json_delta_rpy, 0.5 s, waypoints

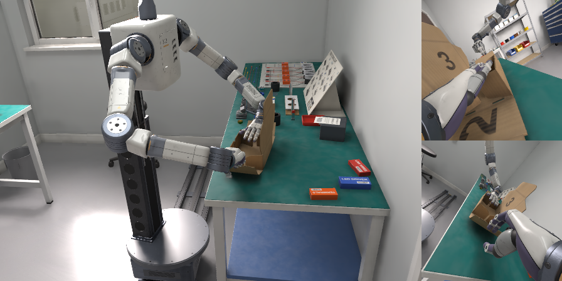R 456 -285 92, 1 38 -93, 1 93 38, 32, tips 15 24 124, 24 70 126, 6 70 125, -10 40 66, -21 39 60. L 440 81 6, -14 -51 -85, -6 86 -51, 30, tips 57 -104 74, 27 -144 97, 4 -153 102, -18 -145 97, -40 -121 86. Base. Camera 769 -1355 764, -30 84 -44, 95 31 -6

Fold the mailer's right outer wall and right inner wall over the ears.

{"right": {"position": {"x": 1.1, "y": 4.2, "z": -46.5}, "rotation": {"roll": 2.0, "pitch": 0.1, "yaw": 0.0}, "grip": 0.35, "thumb": {"thumb_x": 0.0, "thumb_y": -1.4, "thumb_z": 0.3}, "index": {"index_x": 0.1, "index_y": 0.7, "index_z": 0.1}, "middle": {"middle_x": 0.0, "middle_y": 0.5, "middle_z": -0.7}, "ring": {"ring_x": 0.1, "ring_y": -0.1, "ring_z": 0.2}, "little": {"little_x": 0.9, "little_y": 0.1, "little_z": -0.1}}, "left": {"position": {"x": -1.3, "y": 0.3, "z": -8.8}, "rotation": {"roll": 0.1, "pitch": 0.5, "yaw": 0.1}, "grip": 0.32, "thumb": {"thumb_x": -2.2, "thumb_y": 0.8, "thumb_z": 2.1}, "index": {"index_x": 0.4, "index_y": 0.8, "index_z": 0.4}, "middle": {"middle_x": 0.1, "middle_y": -0.1, "middle_z": -0.1}, "ring": {"ring_x": 0.1, "ring_y": -0.3, "ring_z": 0.8}, "little": {"little_x": -0.2, "little_y": -0.6, "little_z": -0.7}}, "base": {"forward": 0.1, "left": -0.1, "turn_left": 0.0}}
